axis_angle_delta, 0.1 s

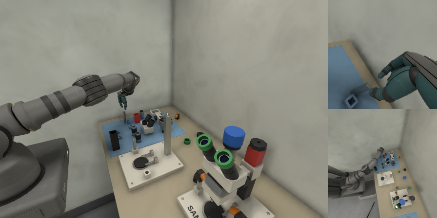R 465 408 891, 0 0 -100, -29 96 0, 14, tips 13 21 105, 13 58 105, 6 37 62. Base. Camera 304 -458 1284, 40 80 -44, 89 -45 -1

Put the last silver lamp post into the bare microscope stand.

position: 0.1 0.2 -0.8; rotation: 0.61 -0.76 -0.22 0.4; gripper: 1.4; thumb: 0.0 0.0 0.0; index: 0.0 0.0 0.0; middle: 0.0 0.0 0.0
base: 0.0 0.0 0.0
